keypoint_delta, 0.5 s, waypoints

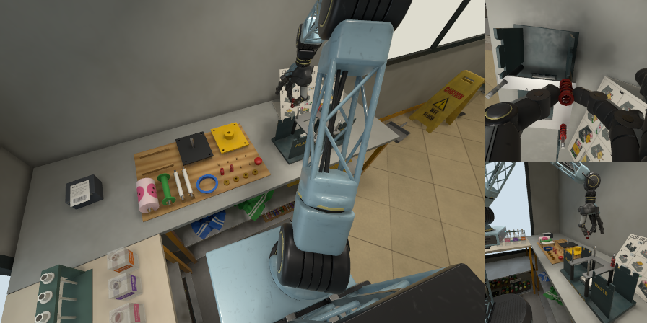R 246 601 821, 0 100 0, -46 0 89, 13, tips 0 -19 175, 30 95 176, 0 17 177, -30 99 175. Base. Head -19 53. Camera 888, 0 80 60, 100 0 0

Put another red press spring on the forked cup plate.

R551485539493501512507500490t500512495i500500500m500482492r500500500
